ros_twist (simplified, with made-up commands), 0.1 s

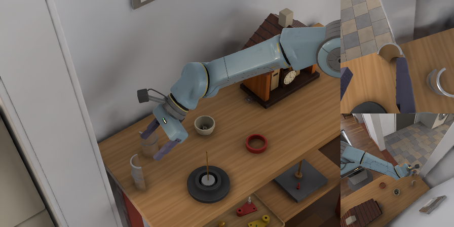R 609 557 156, 14 78 -61, 99 -14 5, 63. Camera -135 897 1080, 60 -34 -72, -56 -82 -9

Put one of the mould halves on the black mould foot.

twist: {linear: {x: 0.030, y: 0.052, z: -0.036}, angular: {x: 0.22, y: 0.19, z: -0.29}}
gripper: {position: 0.063}
